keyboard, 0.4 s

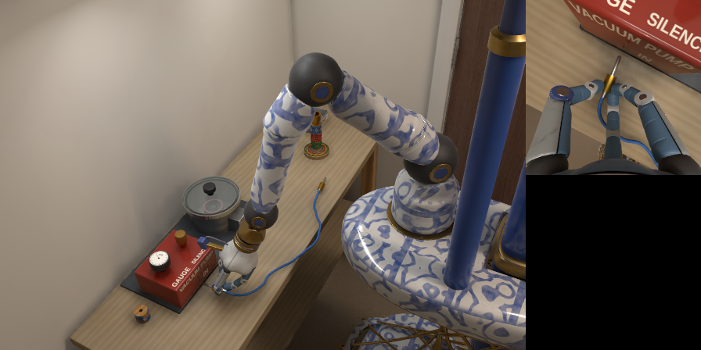R -181 1032 820, -43 90 -3, 49 26 83, 7, tips 0 -24 146, 6 1 147, -4 2 147. Base. Camera 1066, -6 64 76, 100 9 0

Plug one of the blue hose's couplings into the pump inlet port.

> a6 w3 e4 j1 z15 thumb 0 7 -5 index -8 -4 -10 middle 8 -4 -10
